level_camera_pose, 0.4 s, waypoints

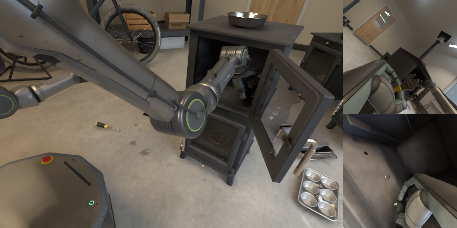R 331 404 696, 40 91 -10, 40 -7 91, 2, tips 19 41 128, 25 67 131, 8 54 83, -12 49 75, -26 48 67. L -149 323 758, 81 0 -59, -58 18 -80, 4, tips 21 -38 129, 22 -67 130, 8 -53 74, -12 -52 66, -26 -50 60. Camera 921, 2 59 81, 100 -3 0
R583601424540591490540493591002t500500500i500500500m500500500r500500500l500500500 L463581440581500441442518420004t500500500i500500500m500500500r500500500l500500500

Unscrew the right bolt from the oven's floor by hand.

R583601424540591490540493591000t497513496i501490495m500500499l501500500 L463581440581500441442517420000t502476486i506524482m500501501r500500501l501501501
